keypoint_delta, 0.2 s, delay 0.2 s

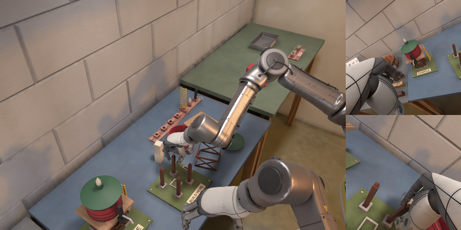R -4 869 764, -2 100 -4, -83 0 55, 13, tips 15 30 133, 16 72 135, 7 47 71, -11 45 65. L 93 639 369, 0 100 0, 97 0 -24, 104, tips 9 10 133, 25 -112 135, 6 -113 135, -11 -113 131. Base. Camera 969, 0 64 77, 100 1 0

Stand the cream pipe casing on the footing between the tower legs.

R499473502503501498495501503t499495500i500504501m500500508r500499505 L500500500 B500500500
